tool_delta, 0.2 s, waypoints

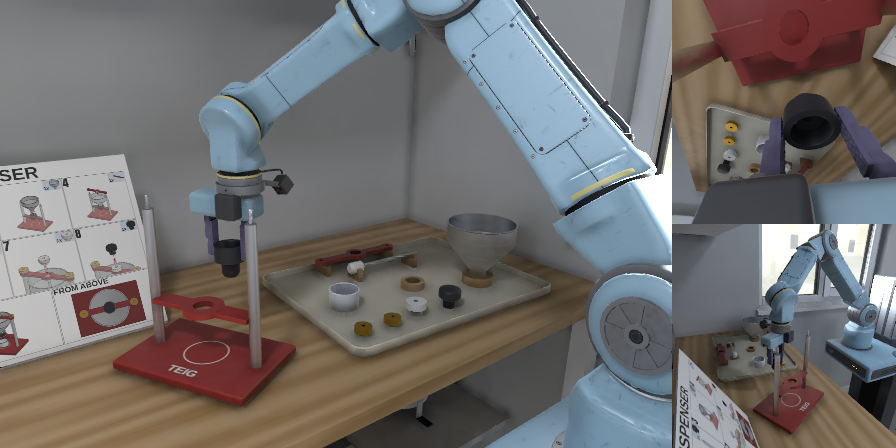R -136 285 770, 0 100 0, -92 0 40, 47. Base. Camera 441, 0 30 95, 100 -1 0

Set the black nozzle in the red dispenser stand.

R561501510500500500490 B500500500
